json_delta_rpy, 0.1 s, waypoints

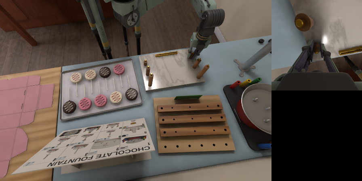R 564 237 43, -1 1 -100, -61 -79 0, 20. Base. Camera 832 -292 694, -36 18 -92, 52 85 -4

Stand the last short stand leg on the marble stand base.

{"arm": {"position": {"x": -0.4, "y": -0.6, "z": 0.2}, "rotation": {"roll": -0.2, "pitch": -0.6, "yaw": 0.0}, "grip": 0.00}, "base": {"forward": 0.1, "left": 0.1, "turn_left": 0.0}}
